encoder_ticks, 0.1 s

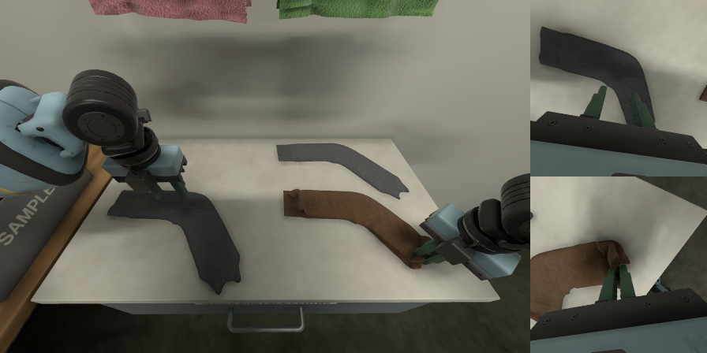R joints 105 82 -81 136 -100 79 -69, 375 -329 804, 10 7 -99, -82 -56 -12, 7. L joints 112 46 -71 119 82 -101 70, 477 200 885, 13 0 -99, 1 -100 0, 42. Torso joints 322. Base. Head 0 48. Camera 220 0 1221, 67 0 -74, 0 -100 0
3244,2977,1125,3598,908,2951,1260,7,3323,2576,1245,3404,2978,897,2848,42,322,0,0,2048,2048,2595

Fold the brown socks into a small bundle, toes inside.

3269,2930,1144,3573,949,3024,1275,8,3323,2576,1244,3403,2978,898,2847,42,322,0,0,2048,2048,2594
